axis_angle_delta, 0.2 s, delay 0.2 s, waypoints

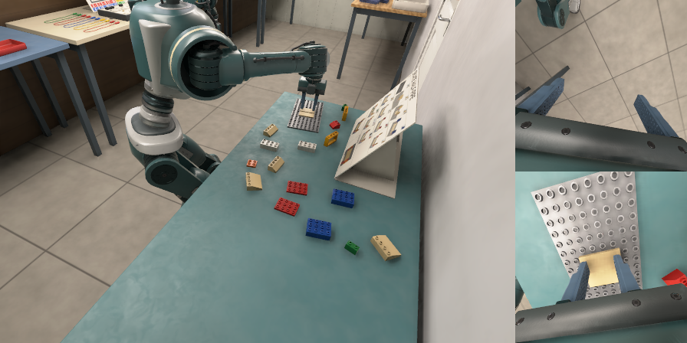R 547 -35 33, 0 -1 -100, 76 -64 0, 39. L 273 420 153, 0 0 -100, 0 100 0, 110. Base. Camera -164 -939 632, 36 66 -66, 90 -43 5

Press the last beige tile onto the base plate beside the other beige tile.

right position: 0.0 0.0 -0.6; rotation: 0.98 -0.16 0.14 0.7
left position: 0.0 0.0 0.0
base: 0.0 0.0 0.0
